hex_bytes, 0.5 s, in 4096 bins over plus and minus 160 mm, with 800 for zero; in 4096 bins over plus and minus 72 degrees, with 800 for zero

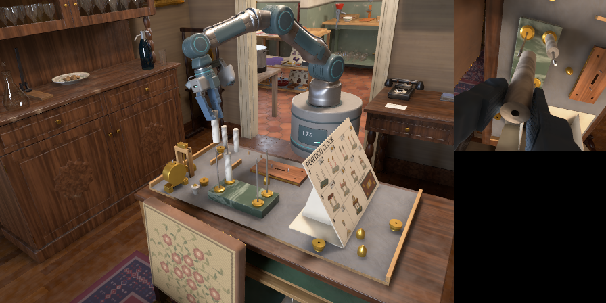R -60 445 1161, 24 96 -17, 63 -2 78, 26. Base. Camera 796, -3 45 89, 100 6 0

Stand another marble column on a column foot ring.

7B977D81480F7FA7FFFF5800800800
